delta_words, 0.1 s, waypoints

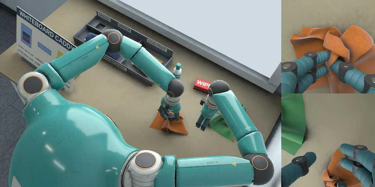R 299 1134 576, 0 100 -1, -60 -1 -80, 34, tips 0 -26 146, 12 25 147, -12 25 147. L 158 1229 645, -1 100 0, 80 1 -61, 0, tips 0 11 144, 12 -5 146, -12 -6 146. Base. Camera 1264, 2 85 53, 100 -3 0

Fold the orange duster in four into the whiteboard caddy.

R right 0 open 1t500500500i500500500m500500500 L right 0 open 27t500512502i500484501m500484500 B500499500
